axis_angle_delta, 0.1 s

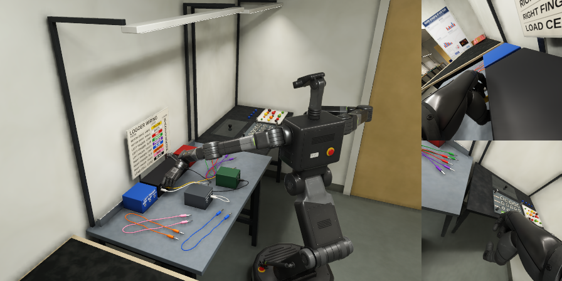R 445 -243 999, 0 0 -100, 94 34 0, 16, tips 17 25 106, 17 69 108, 6 43 74, -10 40 66, -22 39 60. L 354 721 851, -9 38 -92, 65 -68 -34, 13, tips 15 -27 106, 18 -65 108, 7 -44 66, -10 -42 58, -22 -41 53. Base. Camera -1291 1093 1947, 84 -34 -43, -38 -93 -1

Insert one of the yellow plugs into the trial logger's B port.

right position: 0.0 0.0 0.0; rotation: 0.96 -0.28 0.00 0.1; gripper: 1.6; thumb: 0.0 0.0 0.0; middle: 0.0 0.0 0.0; little: 0.0 0.0 0.0
left position: 0.0 0.0 0.0; rotation: -0.42 -0.62 -0.66 0.1; gripper: 1.3; thumb: 0.2 -0.1 0.0; index: -0.1 0.0 0.0; middle: 0.0 0.0 0.6; ring: 0.0 0.1 0.3; little: 0.0 0.1 0.3
base: 0.0 0.0 0.0
